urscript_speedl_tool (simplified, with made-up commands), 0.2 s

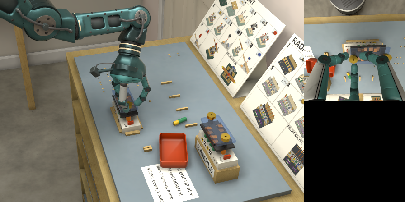R -50 796 1038, 0 100 0, 25 0 97, 31, tips 0 -24 152, 20 12 152, -21 12 152. Base. Camera 1737, 1 61 80, 100 -2 0

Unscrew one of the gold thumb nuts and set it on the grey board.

speedl(in_tool([-0.003, -0.003, -0.003, -0.02, -0.01, 0.22]), a=5)
rq_move(200)
set_thumb([0.000, 0.000, 0.000])
set_index([0.000, 0.000, 0.000])
set_middle([0.000, 0.000, 0.000])
set_base([0.000, 0.000, 0.00])
